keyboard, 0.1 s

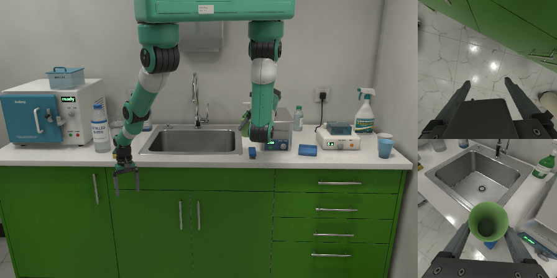R 172 503 1598, -39 75 54, 85 7 52, 62. L -383 739 1412, 0 100 0, 89 0 46, 80. Base. Camera 1566, -1 33 94, 100 2 0

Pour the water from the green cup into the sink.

R> a18 f6 w18 k2 e1 j2 x2
